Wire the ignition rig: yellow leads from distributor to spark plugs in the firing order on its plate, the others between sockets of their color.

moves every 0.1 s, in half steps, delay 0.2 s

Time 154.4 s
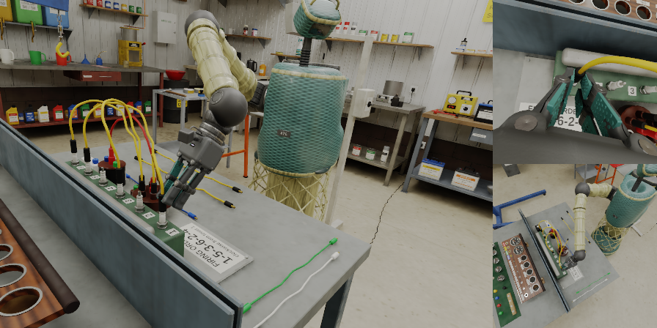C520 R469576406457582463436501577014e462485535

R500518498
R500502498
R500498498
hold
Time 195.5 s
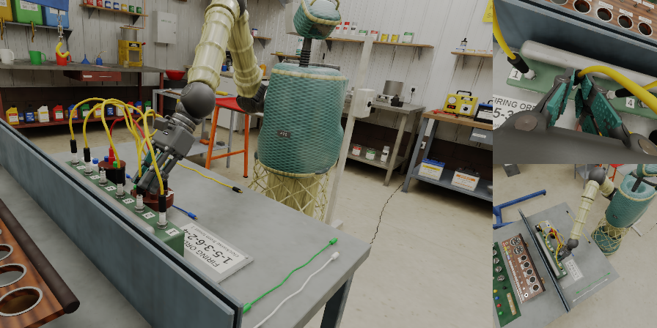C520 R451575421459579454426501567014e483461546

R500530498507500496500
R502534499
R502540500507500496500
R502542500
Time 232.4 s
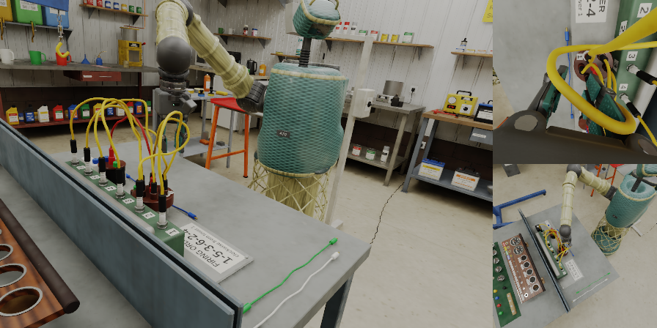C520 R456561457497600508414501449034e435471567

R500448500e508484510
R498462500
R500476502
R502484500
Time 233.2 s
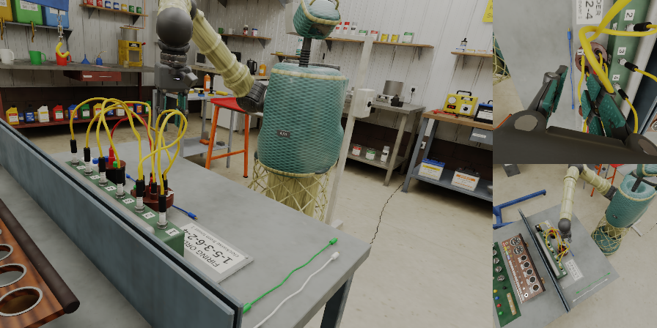C520 R456547458497600508414501449034e438467570

R507498506
R512498511
R518498519
R523500524
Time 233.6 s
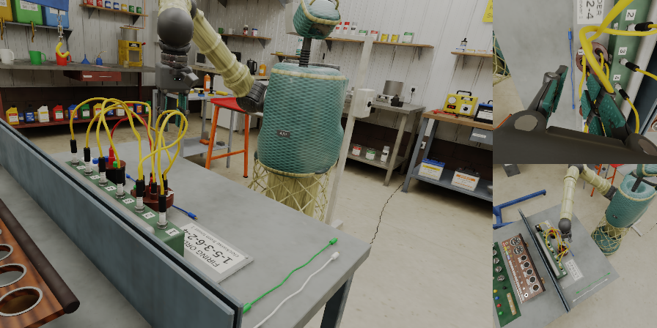C520 R457547458497600508414501449034e438466570

R527498530
R529496530e496488522
R531494533
R529498532
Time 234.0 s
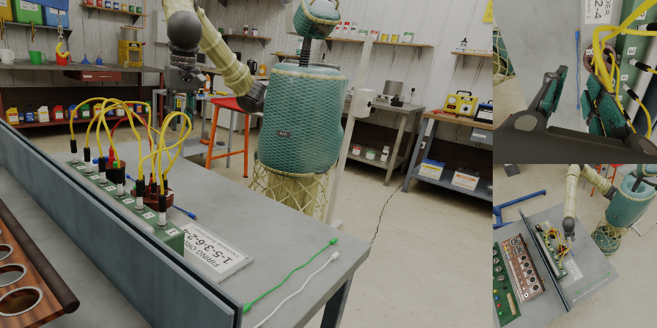C520 R462547464497600507414501449034e438463574

R522498526
R514498518
R506500508
hold
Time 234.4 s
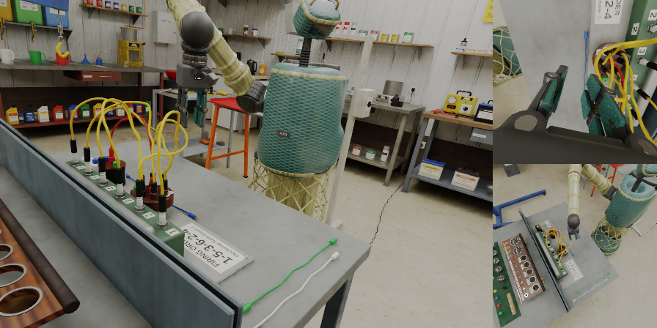C520 R467546470496600507414501449034e438460578

hold
hold
hold
hold
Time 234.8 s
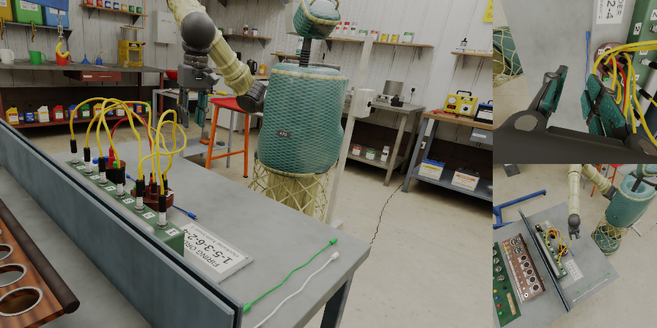C520 R467547471497600507414501449034e438460579

R508500508
R516500517
R524498527
R529498532e497490518
R524500527
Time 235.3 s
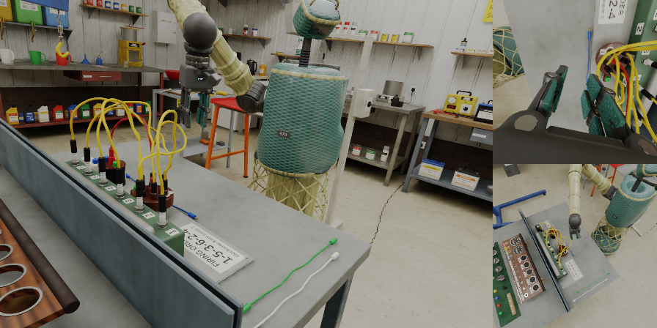C520 R469547472497600507414501449034e438459580

R514500518
R508500508
hold
hold
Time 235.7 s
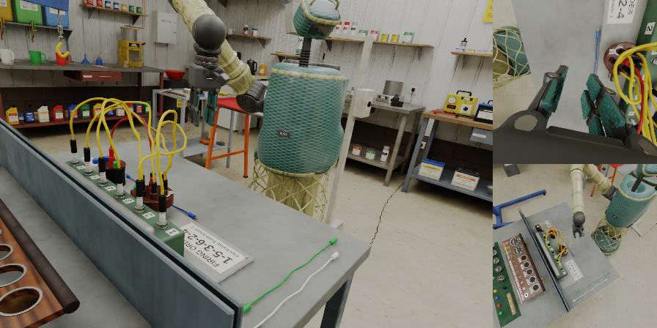C520 R474547478497600507414501449034e438457584

hold
R515506489502490500500
R533516477503476503500
R556530461507460506500
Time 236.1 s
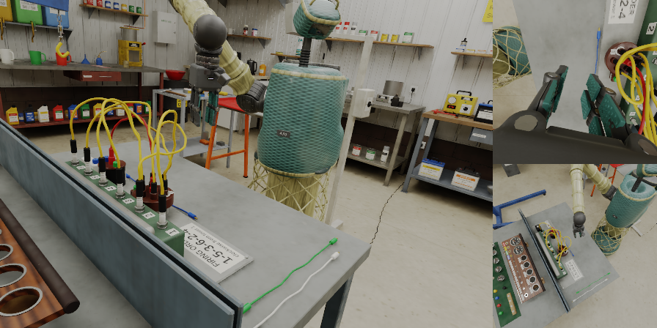C520 R474547478497600507414501449034e438457584

R571538448508448508500e542526418
R581544440508440510500e552532408
R585546435506438510500e563532407
R585544427505438514500e573532407
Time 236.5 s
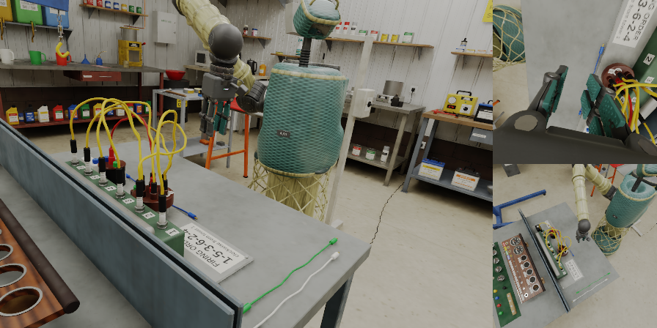C520 R485552470491599510431501427034e445461570

R581544417504438516500e581536407
R575544410502440517500e588540413
R570542404501444519500e591542420
R568538402499446520500e594544425
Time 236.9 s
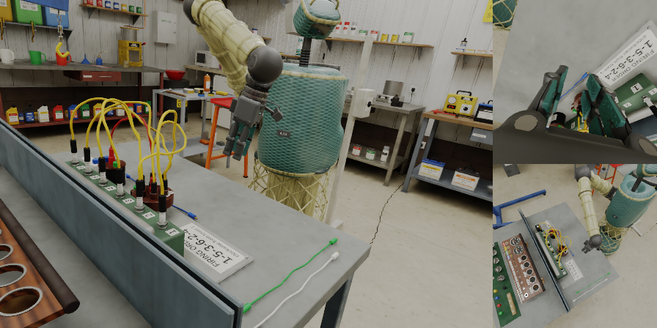C520 R503562454477597508472501404034e460468549

R567538399495446521500e591546434
R561540398493446521500e587548444
R549538397490448522500e579548450
R525536393488454524500
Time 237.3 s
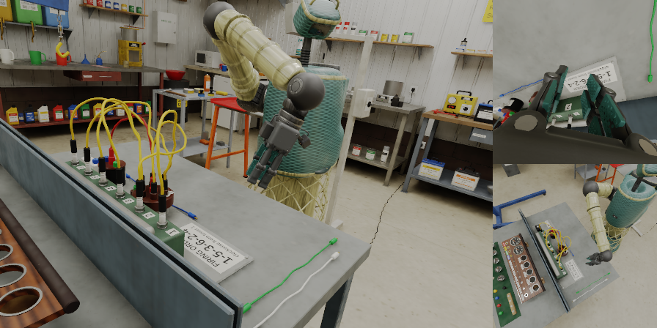C520 R518571432462592496513501401034e480479532

R501534391486460523500
R474532390483464525500e539548469
R454530391479468526500e526550470
R445530391477472525500e521552474
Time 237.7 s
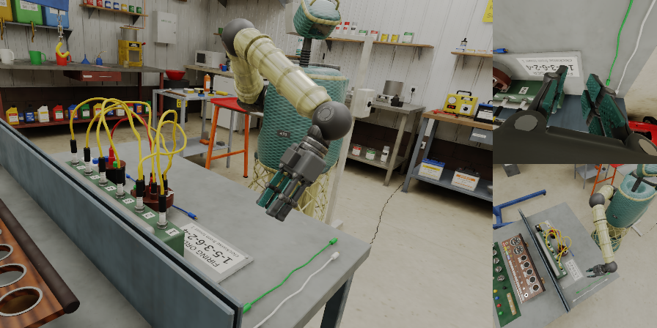C520 R524580409452584476546501411034e496490522

R449532394478474523500e521558474
R462538406480478522500e521564474
R477542422481482518500
R493544438484486513500
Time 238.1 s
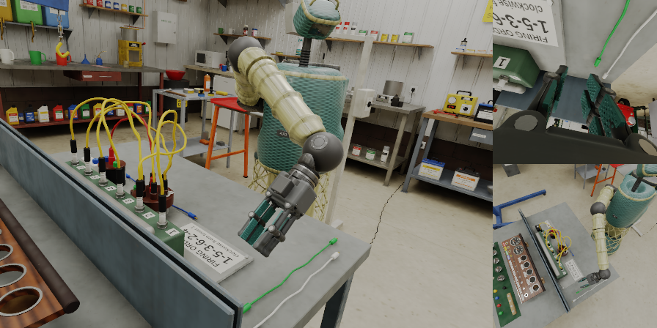C520 R514587386445570454564500423034e501503515

R504540452490490508500
R506530467493494504500e511548490
R503518482493496502500e498530493
R498506493e495514495
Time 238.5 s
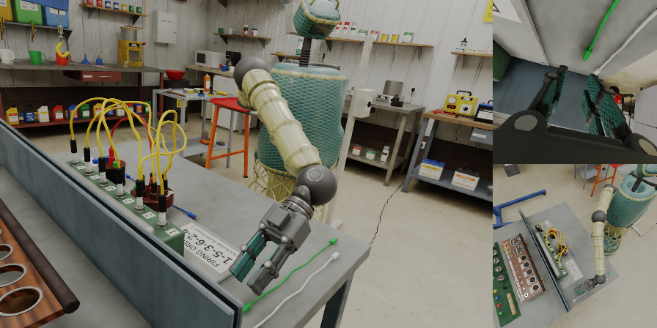C520 R513597372444560443572500430034e507517510

R497500497
R498500500
hold
hold
